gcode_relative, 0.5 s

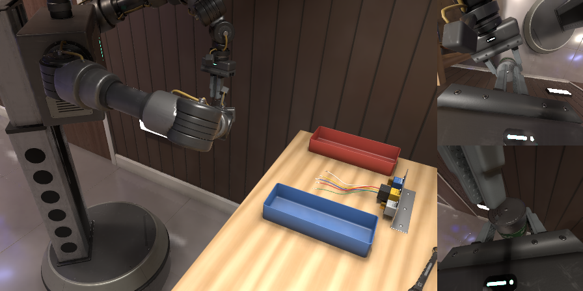R 512 -67 865, 22 91 -34, 97 -23 0, 59. L 497 -88 942, -13 -12 -98, -67 75 0, 13. Camera 259 -1140 1448, 19 81 -55, 97 -23 0

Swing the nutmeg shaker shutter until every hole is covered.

T1 G91 G1 X0.2 Y-0.1 Z-0.2 A0.0 B0.0 C0.0 S50.5
T2 G91 G1 X-1.3 Y-1.6 Z-24.9
